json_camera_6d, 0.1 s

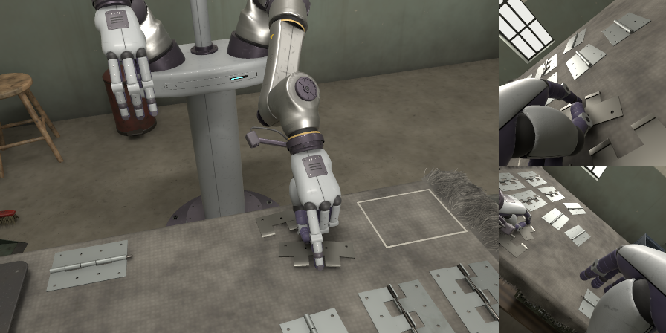R -192 -130 761, 6 81 58, 28 54 -79, 106, tips 16 -12 136, 28 115 137, 5 116 138, -18 116 134. L 108 124 747, 9 89 45, -21 -43 88, 0, tips 36 -86 104, 30 -125 131, 6 -28 83, -11 -25 77. Camera 533, -6 -81 -58
{"right": {"position": [-0.192, -0.130, 0.761], "rotation": [0.958, -0.208, 0.199, 0.282, 0.541, -0.792], "gripper": 0.106, "thumb": [0.016, -0.012, 0.136], "index": [0.028, 0.115, 0.137], "middle": [0.005, 0.116, 0.138], "ring": [-0.018, 0.116, 0.134]}, "left": {"position": [0.108, 0.124, 0.747], "rotation": [-0.973, 0.174, -0.153, -0.215, -0.427, 0.879], "gripper": 0.000, "thumb": [0.036, -0.086, 0.104], "index": [0.030, -0.125, 0.131], "middle": [0.006, -0.028, 0.083], "ring": [-0.011, -0.025, 0.077]}}

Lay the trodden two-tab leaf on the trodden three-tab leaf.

{"right": {"position": [-0.192, -0.129, 0.761], "rotation": [0.958, -0.209, 0.199, 0.282, 0.541, -0.792], "gripper": 0.106, "thumb": [0.016, -0.012, 0.136], "index": [0.028, 0.115, 0.137], "middle": [0.006, 0.116, 0.138], "ring": [-0.018, 0.116, 0.134]}, "left": {"position": [0.108, 0.121, 0.749], "rotation": [-0.972, 0.177, -0.153, -0.217, -0.440, 0.872], "gripper": 0.000, "thumb": [0.036, -0.086, 0.104], "index": [0.029, -0.125, 0.132], "middle": [0.005, -0.028, 0.083], "ring": [-0.011, -0.025, 0.077]}}
